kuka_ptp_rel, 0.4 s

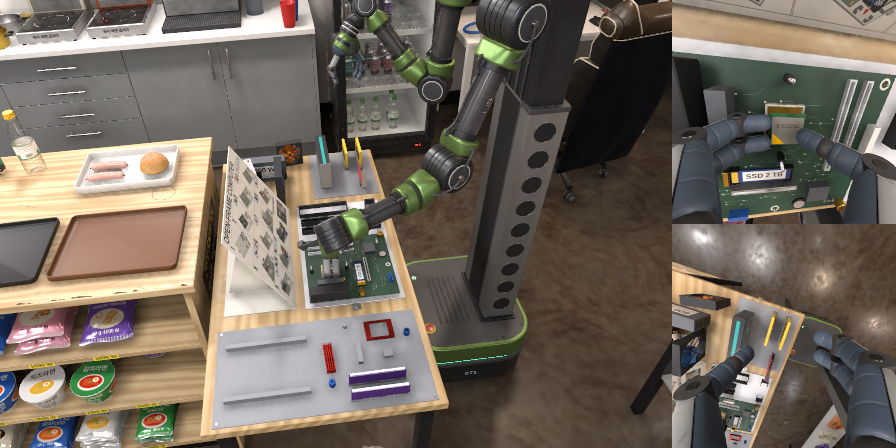R joints 27 -2 142 32 -109 148, 392 -316 294, 0 0 -100, -91 -41 0, 65, tips 0 -42 145, 12 40 146, -12 40 146. L joints 24 16 70 46 -103 69, 528 313 33, 4 -15 -99, 1 -99 15, 24, tips 0 21 129, 12 -20 131, -12 -20 131. Torso joints 717. Base. Camera 577 1327 1068, -6 -75 -65, -99 11 -4

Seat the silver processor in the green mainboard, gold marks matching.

R: PTP_REL {A1 -0.15, A2 0.05, A3 -0.04, A4 -0.11, A5 0.02, A6 0.08}
R: GRIP(65.4)
L: PTP_REL {A1 -0.02, A2 0.49, A3 -1.93, A4 -0.21, A5 0.99, A6 -1.02}
L: GRIP(9.1)
